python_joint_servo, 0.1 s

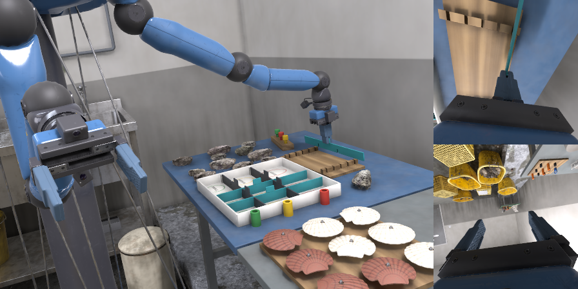R joints 32 -6 142 1 -72 0, 459 -452 334, 77 -47 -43, 52 85 0, 94. L joints 44 51 28 -1 -75 -86, 531 658 75, 5 7 -100, 66 74 9, 3. Torso joints 705. Base. Camera 800 -798 501, -43 86 -26, 90 41 -13
right.servo_j([0.563, -0.102, 2.487, 0.010, -1.254, -0.006])
right.gripper.move(0.094)
left.servo_j([0.773, 0.898, 0.489, -0.010, -1.301, -1.497])
left.gripper.move(0.003)
torso.move(0.705)
base.move(0.000, 0.000, 0.000)

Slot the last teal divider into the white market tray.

right.servo_j([0.565, -0.102, 2.487, 0.013, -1.254, -0.007])
left.servo_j([0.770, 0.780, 0.763, -0.003, -1.454, -1.434])
left.gripper.move(0.000)
